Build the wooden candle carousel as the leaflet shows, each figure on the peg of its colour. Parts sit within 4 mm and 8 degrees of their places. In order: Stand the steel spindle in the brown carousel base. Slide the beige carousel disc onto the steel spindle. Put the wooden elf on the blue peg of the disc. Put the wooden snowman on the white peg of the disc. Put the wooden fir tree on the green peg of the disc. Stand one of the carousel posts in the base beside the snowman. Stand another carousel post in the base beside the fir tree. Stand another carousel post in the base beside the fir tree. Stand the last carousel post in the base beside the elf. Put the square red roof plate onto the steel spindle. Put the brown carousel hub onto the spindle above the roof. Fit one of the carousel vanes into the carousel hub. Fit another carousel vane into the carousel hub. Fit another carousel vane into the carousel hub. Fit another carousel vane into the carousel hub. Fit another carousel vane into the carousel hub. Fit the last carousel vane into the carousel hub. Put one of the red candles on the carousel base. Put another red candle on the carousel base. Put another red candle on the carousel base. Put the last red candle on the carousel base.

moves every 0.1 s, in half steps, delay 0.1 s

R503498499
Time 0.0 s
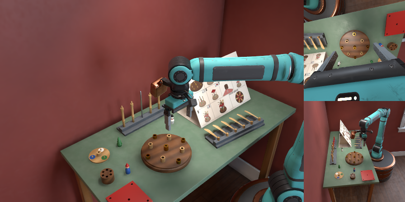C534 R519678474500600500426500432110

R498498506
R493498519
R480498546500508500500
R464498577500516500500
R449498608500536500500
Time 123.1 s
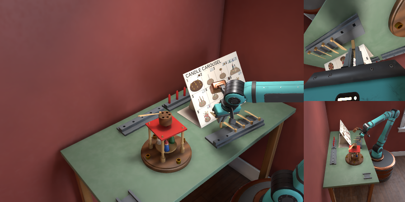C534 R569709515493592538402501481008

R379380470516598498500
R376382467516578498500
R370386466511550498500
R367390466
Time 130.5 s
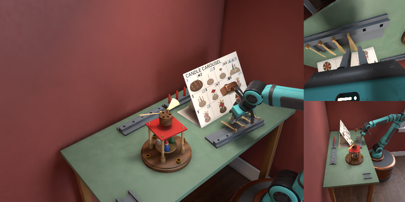C534 R591720524479591535414500450021

R512542500
hold
hold
hold
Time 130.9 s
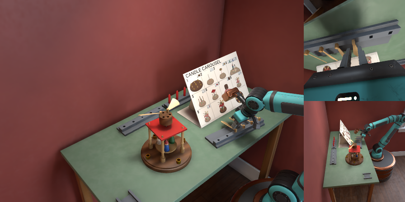C534 R593727524479591536415501448021

hold
hold
hold
R497500501
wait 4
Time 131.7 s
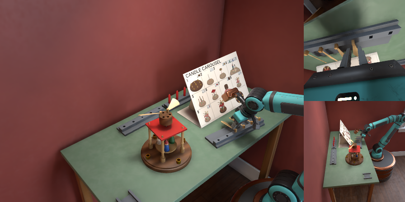C534 R593727524479591536414501448021

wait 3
R500508500
R498518499499502502500
R498524499
R500522500
R500514500
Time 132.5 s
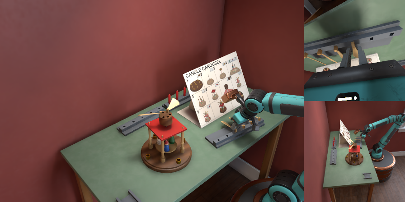C534 R593729524479591536414500449021

hold
hold
hold
R500500500500500500479
hold
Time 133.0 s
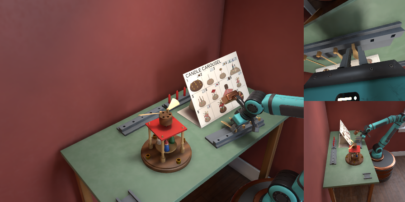C534 R593731524479591535414500449021

hold
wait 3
R500486500
R499470502
R496446500
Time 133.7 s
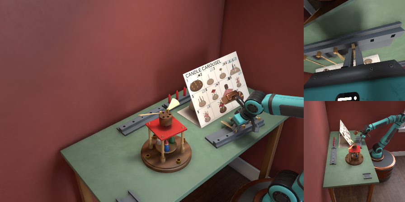C534 R593731524479591535414500449008

R487430499
R459416490
R427410481502500501500
R394404472503498502500
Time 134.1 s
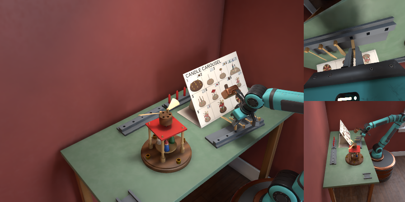C534 R591721524479591536414500449008

R374400466505498503500
R365396463505498503500
R359396461505498503500
R357396460504498505500
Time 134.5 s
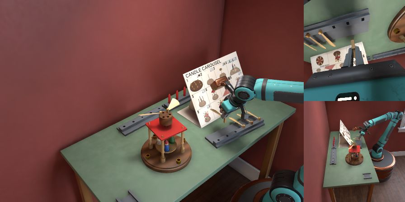C534 R574706520478590538414501449008

R354398460506498506500
R355400459
R354402458
R354404458
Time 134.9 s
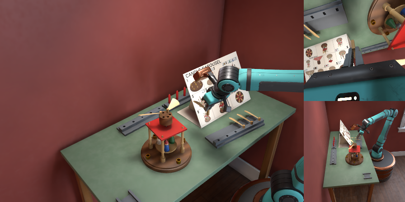C534 R551690514476588540415500448008

R352408457
R352416459
R354426460
R364450464
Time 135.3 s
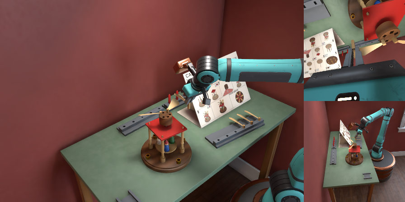C534 R528675507476588540415500448008

R378474468
R404502476
R428518482
R459526490
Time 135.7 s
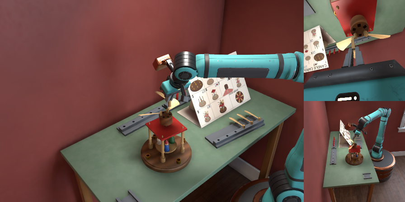C534 R508670502476588541415500448008

R482528495
R497520498
hold
hold
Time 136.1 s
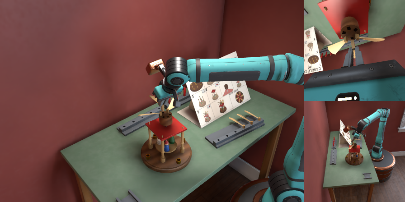C534 R502674501475588540415500448008

hold
hold
hold
hold
R504496500
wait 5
R504498500502498501500
R504498498
R504498498502494504500
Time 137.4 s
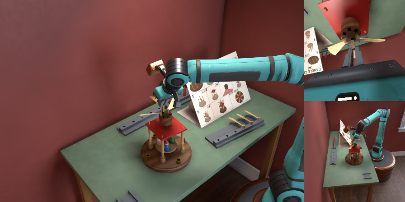C534 R502675501475588540415500448008

R504500498502492504500
R504502498503492507500
R504504498502492504500
R504508498
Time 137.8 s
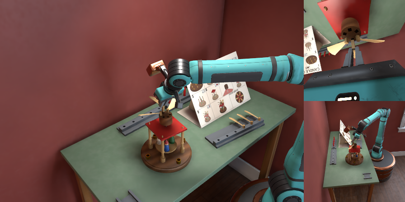C534 R502675500472587541417499445008

R503508499
R503506499
hold
hold
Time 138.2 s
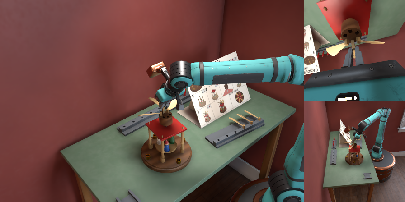C534 R503677500471586541418499443008

hold
R504504498
R504512498
R504514498499498502500
R504514498
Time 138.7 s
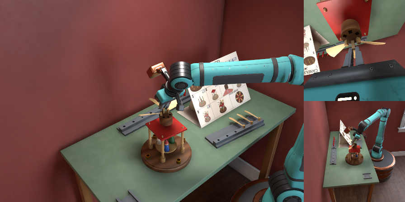C534 R503677500471586541418499443008

hold
hold
hold
hold
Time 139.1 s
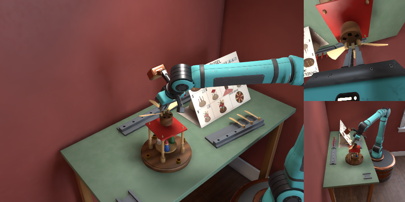C534 R503679500470587540418498442008

R503498499500500500510
R503498499500500500505
hold
hold
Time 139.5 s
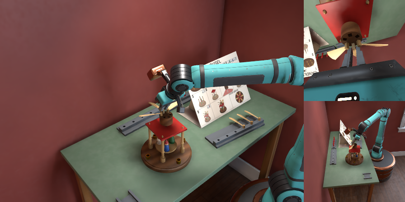C534 R503680500470587540418498442013

R503494499
R503482499
R504468500
R517454504
R533446512
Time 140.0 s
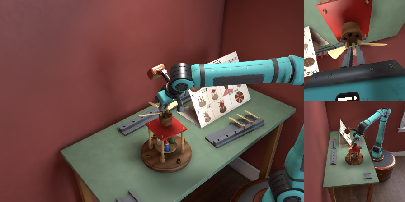C534 R503678500470587540418498442013

R564444522
R591450533498500499500
R619470541497502498500
R639494547496502495500
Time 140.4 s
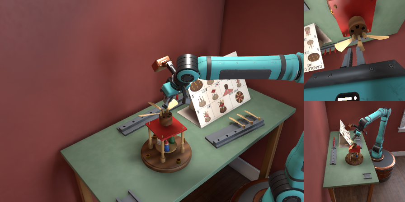C534 R510670502470587540418498442013

R654522549494502494500
R658542550493502493503
R661556549493504493500
R659566548493504493500
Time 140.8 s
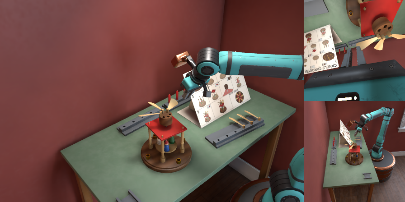C534 R532671510472589537418498443016

R658572547493504493500
R656576546493504493503
R652580546493504493500
R650582544493504493500
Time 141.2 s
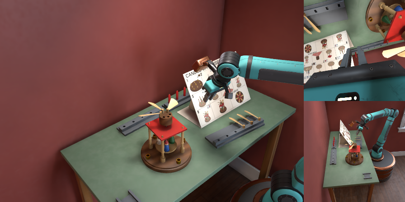C534 R557682518476591534417499444019

R646584542493504493500
R641584539493504493503
R633584538494504491500
R626586537494504491500
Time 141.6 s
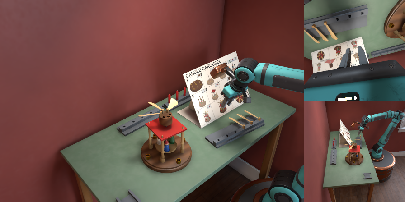C534 R580696525479593530416499446022

R614590533
R600598529496502495500
R577600521498502496500
R549598513
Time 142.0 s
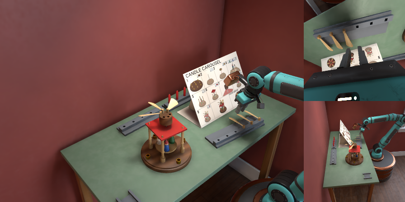C534 R599710530483595527415499447022

R526584505
R512564500
R506540499
R503520499
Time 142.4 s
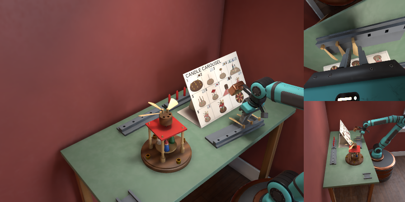C534 R605724531484595526415500448022

hold
hold
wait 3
R497498501
R497500501
